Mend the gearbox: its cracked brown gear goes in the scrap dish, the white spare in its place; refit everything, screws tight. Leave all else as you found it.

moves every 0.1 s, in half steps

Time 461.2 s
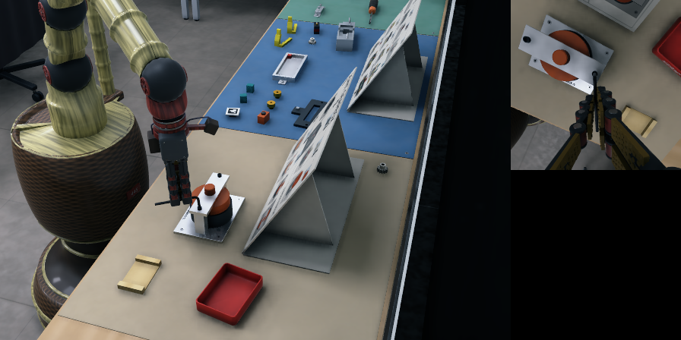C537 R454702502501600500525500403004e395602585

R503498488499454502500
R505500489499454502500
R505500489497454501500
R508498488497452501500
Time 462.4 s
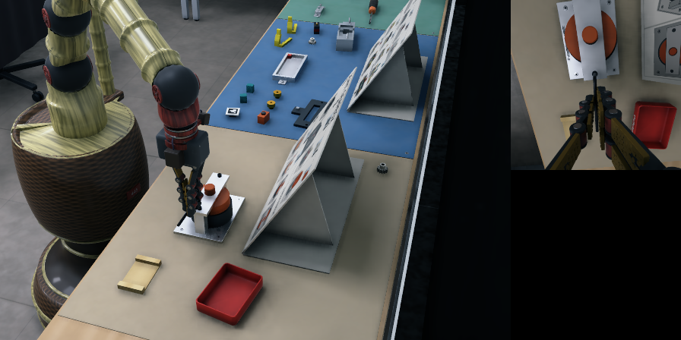C537 R460702495500600501594500465004e400607579

hold
hold
R493498503500518500500
R490496505499532502500
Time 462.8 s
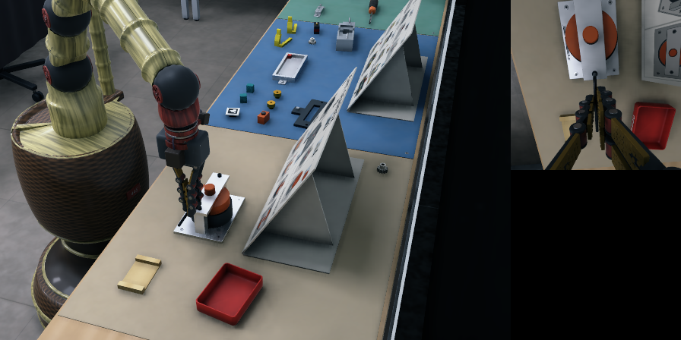C537 R459702496500600501593500462004e400607579

R490488505497526501500
R495478504497514501500
R496470507500518500500
R495470516500534500500
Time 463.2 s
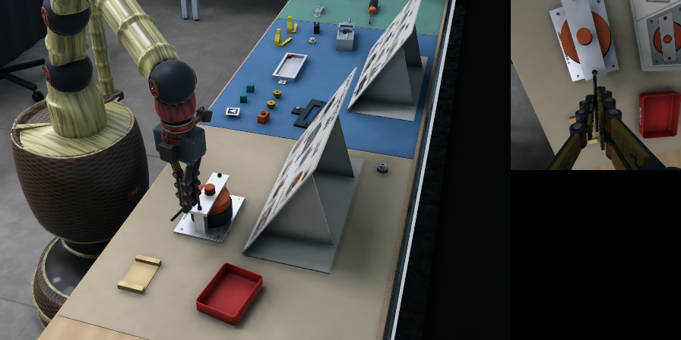C537 R458699496500600500585500448004e399606580

R490478530500564500500
R487484542499592502500
R485490545502608501500
R485492545502612501500
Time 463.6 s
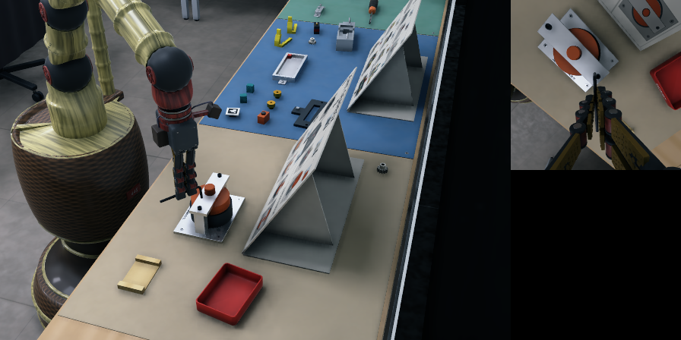C537 R456697503500600500542500409004e395601586

R484496547500614500500
R484496547499612502500
R487496542500600500500
R490496534502584501500
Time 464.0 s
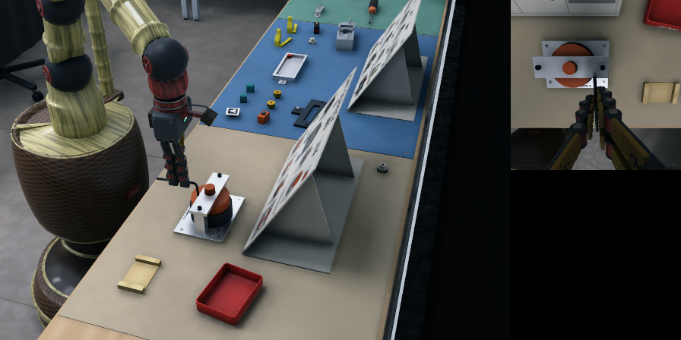C537 R453696512500600499467500406004e392597593

R492500523502564501500
R493502515500546500500
R496502507500524500500
R498496503
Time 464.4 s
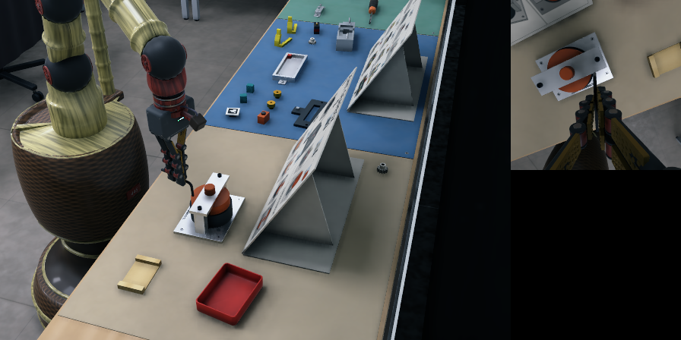C537 R452697515500600500437500422004e390596595

hold
hold
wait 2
R501496503
Re506492494
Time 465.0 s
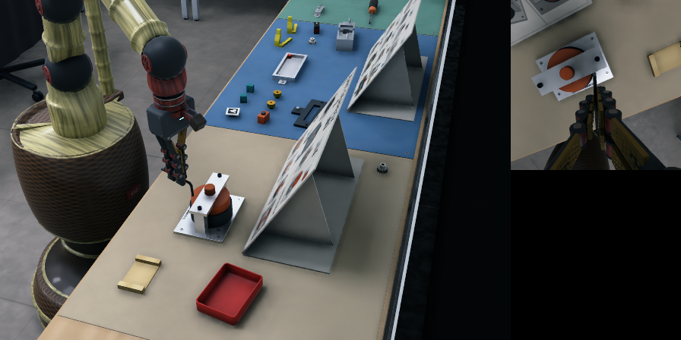C537 R452697515500600500437500422004e391596595

hold
hold
R498498503
hold
R502500497
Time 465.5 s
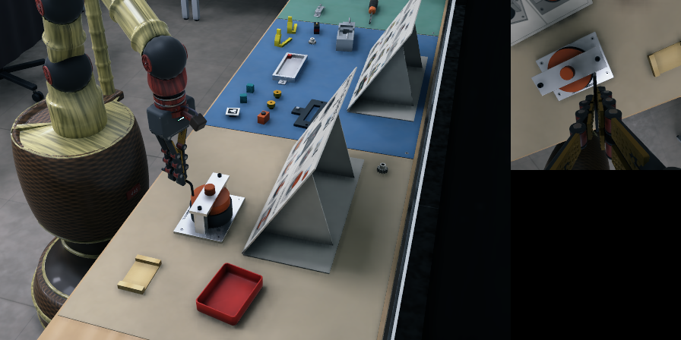C537 R452697515500600500437500422004e391596595

R508502491
R513506484
R514508483
R511508486
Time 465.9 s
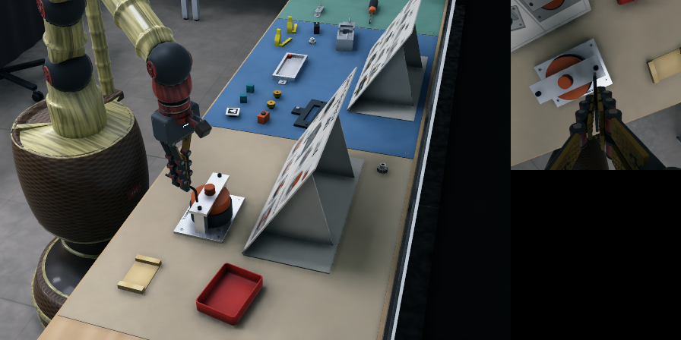C537 R455699511500600500437500422004e393598592

R506510494
R500506500
R499506502498502499500
R499506502
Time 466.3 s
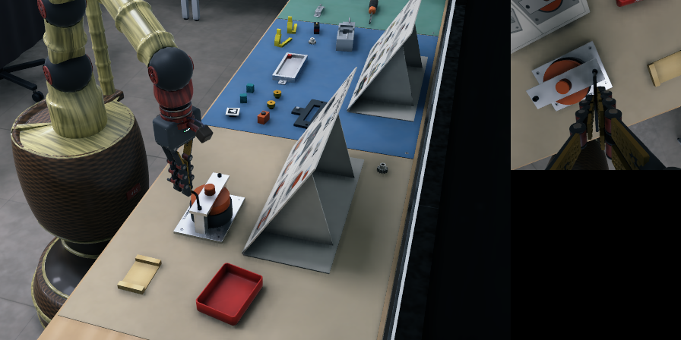C537 R455701511500600500436500423004e394599591

R499506502500496500500
R495506497500478500500
R493506493502460501500
R490506489502450501500
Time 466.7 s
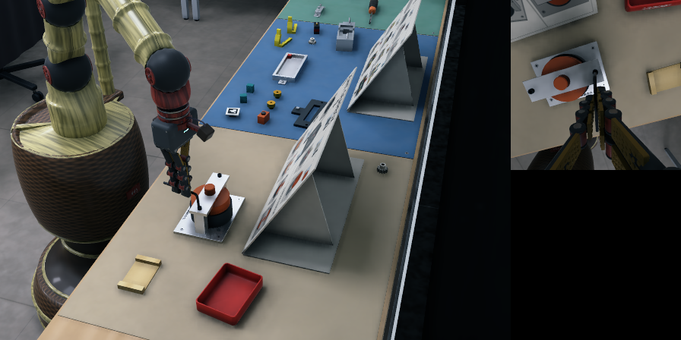C537 R454701509501600500451500413004e394599590

R492506487502448501500
R493504486500446500500
R495504485499446502500
R497504486499446502500
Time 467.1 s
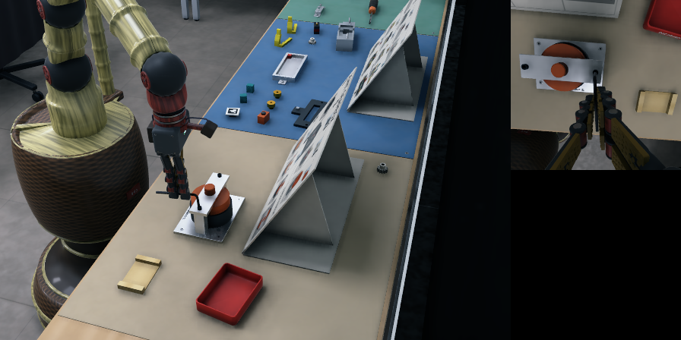C537 R453701506501600500487500401004e394600588

R499504487499448502500
R500504486500448500500
R501504487500446500500
R501504487499446502500
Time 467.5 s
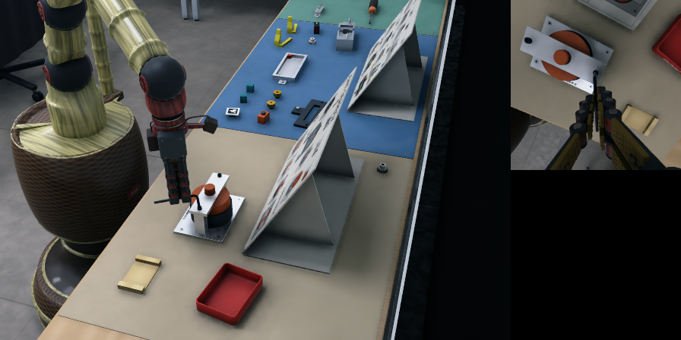C537 R453702502501600500524500403004e395601585

R503504488499450502500
R502504494499468502500
hold
hold
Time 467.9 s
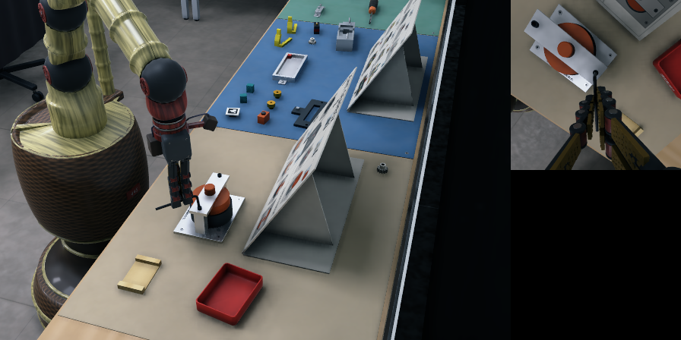C537 R454702501501600500541499409004e395602584

hold
R500496504501498503500
R500490504
hold
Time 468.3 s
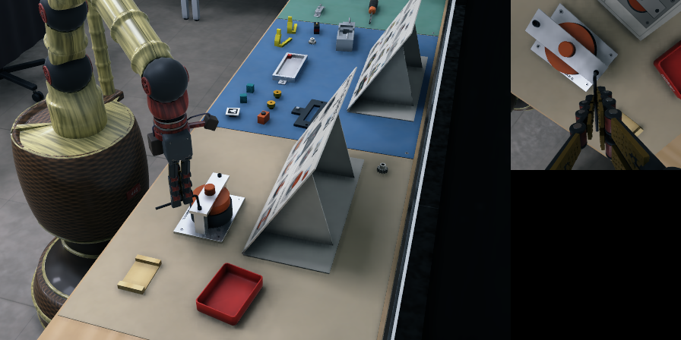C537 R454701501500600500542500409004e396603584

R498492506500508500500
R496494517500542500500
R496496528500578500500
R498496537500600500500
